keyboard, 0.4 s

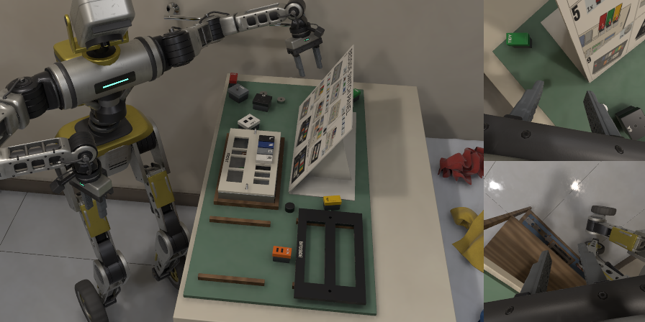R -367 1181 1114, 0 100 0, -80 0 60, 40. L 239 1173 1753, 29 92 -26, -85 13 -51, 60. Base. Camera 1311, 1 67 74, 100 -1 0

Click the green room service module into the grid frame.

L> d101 f6 w2 k6 q8 j1
